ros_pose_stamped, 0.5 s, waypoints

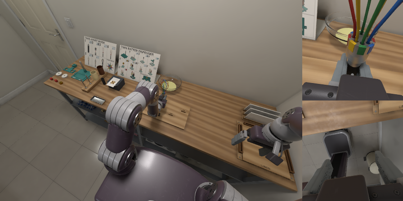R 302 -281 311, 0 0 -100, 0 -100 0, 94. L 591 178 99, 94 0 -34, 0 -100 1, 24. Base. Head 24 52. Camera 10 30 807, 56 25 -79, 41 -91 0
right_pose: {position: {x: 0.3024, y: -0.2811, z: 0.3112}, orientation: {x: -1.000, y: 0.000, z: 0.001, w: 0.000}}
right_gripper: {position: 0.0940}
left_pose: {position: {x: 0.5911, y: 0.1783, z: 0.0992}, orientation: {x: 0.818, y: 0.001, z: 0.575, w: 0.003}}
left_gripper: {position: 0.0242}
base: {forward: 0.0000, left: 0.0000, turn_left: 0.000}
head: {pan: 0.417, tilt: 0.909}

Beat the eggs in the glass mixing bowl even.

right_pose: {position: {x: 0.3026, y: -0.2812, z: 0.3111}, orientation: {x: -1.000, y: 0.000, z: 0.001, w: 0.000}}
left_pose: {position: {x: 0.5914, y: 0.1784, z: 0.0836}, orientation: {x: 0.818, y: 0.001, z: 0.575, w: 0.003}}
left_gripper: {position: 0.0000}
base: {forward: 0.0001, left: 0.0000, turn_left: 0.000}
head: {pan: 0.416, tilt: 0.909}
